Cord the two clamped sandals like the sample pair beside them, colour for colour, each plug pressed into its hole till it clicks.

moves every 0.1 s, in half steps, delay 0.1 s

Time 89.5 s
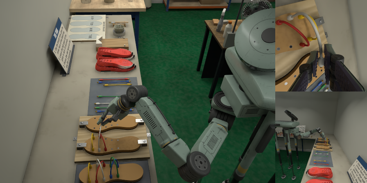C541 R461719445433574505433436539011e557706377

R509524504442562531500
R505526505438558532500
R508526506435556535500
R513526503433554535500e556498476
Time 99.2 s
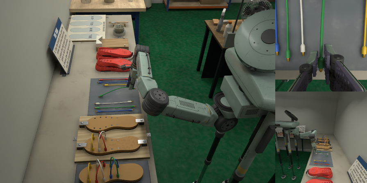C541 R490732529464593496489500599010e520681442

R480434429486478570500e518468476
R477444411485476566500e522466469
R478460398488478553500e529466455
R478474390490482538500e534470436
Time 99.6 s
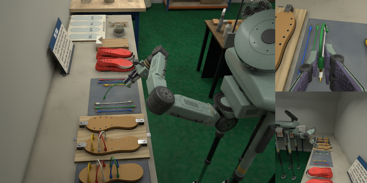C541 R486718513425562479474500596010e526673434

R478488386493488521500e535490416
R480498383496492509500e525528397
R479500381498494507500e531540389
R479500379498494507500
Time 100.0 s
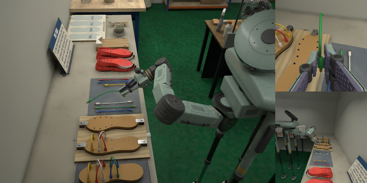C541 R481716488418550471466499594010e533676412

R481500381497494505500
R481500381499494504500
R480500383500494506500
R479500381498496507500e587520416
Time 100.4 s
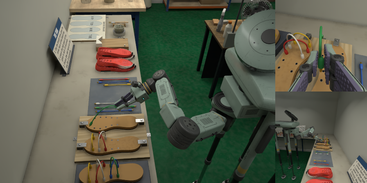C541 R477715461418546467462499593010e549681391

R482506385497496505500e589522423
R484514392499496504500e580528438
R489536416499496504500
R497556437
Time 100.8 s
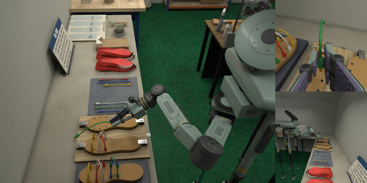C541 R473718437417543464460498591010e566687377

R500572454
R499576467
R493564481
R486546494
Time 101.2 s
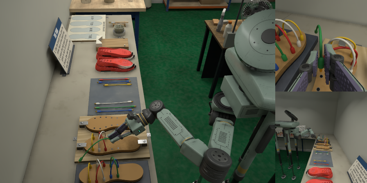C541 R473733427417542464459498591010e569696373

R484526500
R487512504
R493504504
hold
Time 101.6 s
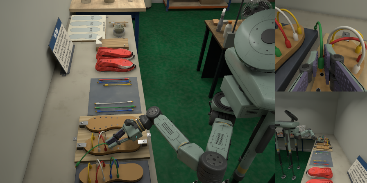C541 R470738427417542464459498591010e567698373

R500500500
hold
hold
hold
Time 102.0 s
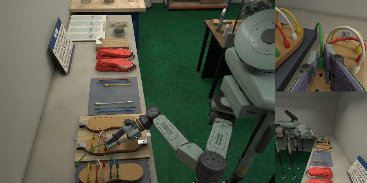C541 R470738428417542464459498591010e567698373

hold
hold
hold
hold
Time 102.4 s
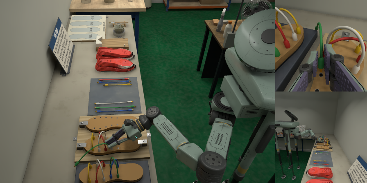C541 R470738428417542464459498591010e567698373

hold
hold
R502504501
R503508503
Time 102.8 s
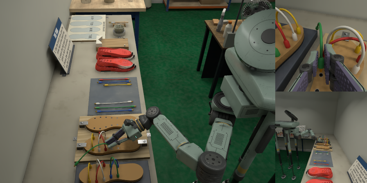C541 R470738428417542464459498591010e567698373

R503510503
R501510502
R502510499
R504508499
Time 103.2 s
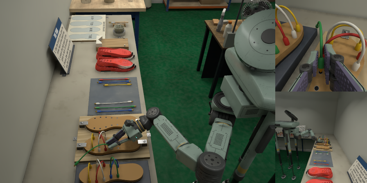C541 R470741428417542463459498591010e566699373

R507504502
R512504505
R516504506
R516504506
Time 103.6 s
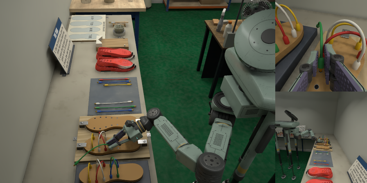C541 R471741428416541464459498591011e566700373

R511506503
R502506501
hold
hold
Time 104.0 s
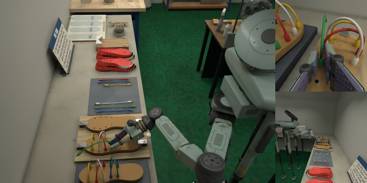C541 R473741429417541463459498591010e566700373

hold
R502504499
hold
hold
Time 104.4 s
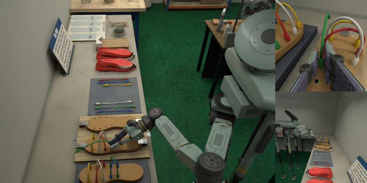C541 R473741429417541464459498591010e566700373

hold
hold
hold
hold
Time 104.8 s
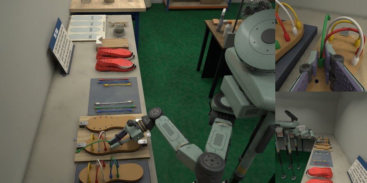C541 R473741429417541464459498591010e566700373

hold
hold
hold
R500508500
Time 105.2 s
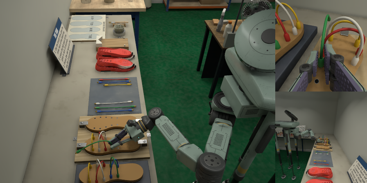C541 R473741429417541464459498591010e566700373

R500512500
R499516498
R499520498
R499522498
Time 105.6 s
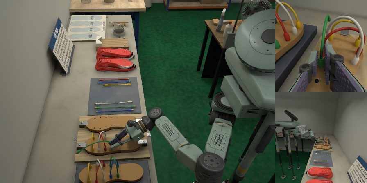C541 R473742429416541463459498591010e566700373

R499524498
hold
hold
R499510498
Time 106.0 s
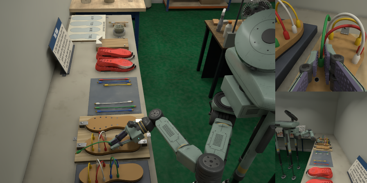C541 R473743429416540463459498591010e566701373

R500504500
R500500500
R500498500
hold
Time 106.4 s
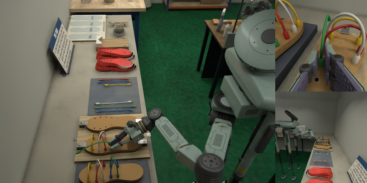C541 R473743429417542464459498591010e566700373

hold
hold
hold
hold
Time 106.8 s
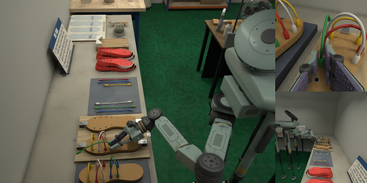C541 R473743429417542464459498591010e566700373

hold
hold
hold
R502498499500500500510
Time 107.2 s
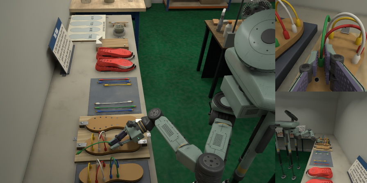C541 R473743429417542464459498591010e566700373

hold
hold
hold
R502498501501500496500
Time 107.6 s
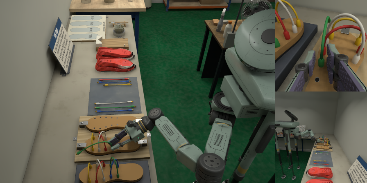C541 R473742429417542464459498591020e566700373

R510492506505500488500
R519482517510502475500
R525474537511504457500
R525472561512506447500
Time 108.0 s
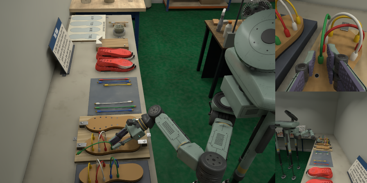C541 R476740432423555467460500592020e566695374

R520478586512510445500
R517486599510514447500e426468556
R516494603510514456500e424480561
R515498606510512462500e422492563
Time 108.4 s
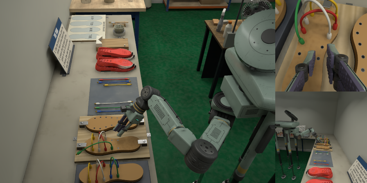C541 R480735450449583478469506595020e551688385

R515502606510510462500e423498567
R515502606510512462500e427502572
R514502602511512464500e434504575
R513506598511512464500
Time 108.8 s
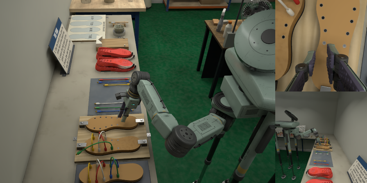C541 R483735474473596488479506598020e535688401

R512514594509510466500
R512526586510510470500
R510538574510510475500e461536553
R508542558509508481500e472528541
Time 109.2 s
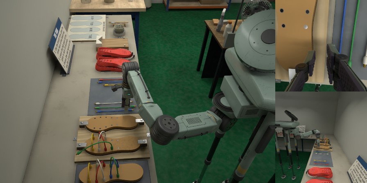C541 R486739493497600497488503599021e523695416

R507532540507504488500
R504520522504502493500
R500508508
hold
